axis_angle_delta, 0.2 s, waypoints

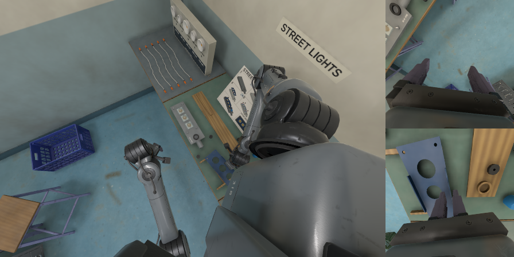R 19 -232 862, 0 0 -100, -44 -90 0, 18. L 388 -53 1056, 0 0 -100, 0 100 0, 94. Base. Camera 183 -50 1725, 15 -31 -94, -91 -42 0

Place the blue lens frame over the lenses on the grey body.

right position: 0.0 -0.1 -1.0
left position: 0.0 0.0 0.0
base: 0.0 0.0 0.0
